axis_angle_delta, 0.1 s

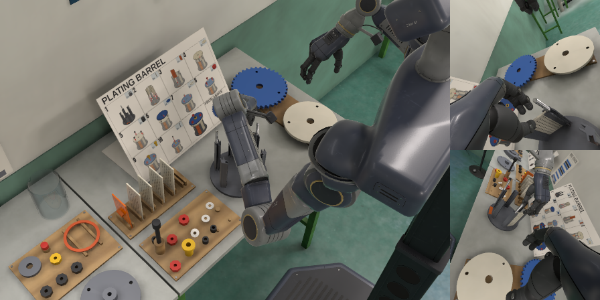R 363 -278 235, 0 0 -100, 47 88 0, 84, tips 15 -3 124, 24 96 125, 6 96 125, -10 40 66, -21 39 60. L 458 -42 151, 2 -4 -100, -33 94 -5, 16, tips 15 -32 125, 24 -62 126, 6 -62 126, -10 -41 65, -21 -39 59. Base. Camera -102 819 1331, 37 -50 -78, -79 -61 2

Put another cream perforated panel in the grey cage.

right position: 0.0 0.0 0.0; gripper: 8.4; thumb: 0.0 0.0 0.0; index: 0.0 0.0 0.0; middle: 0.0 0.0 0.0; little: 0.0 0.0 0.0
left position: 0.5 1.2 4.0; rotation: 0.02 0.02 -1.00 3.0; gripper: 2.0; thumb: 0.0 0.3 0.0; index: 0.0 -0.2 0.0; middle: 0.0 -0.2 0.0; ring: 0.0 0.1 0.1; little: 0.0 0.0 0.1
base: 0.0 0.0 0.0
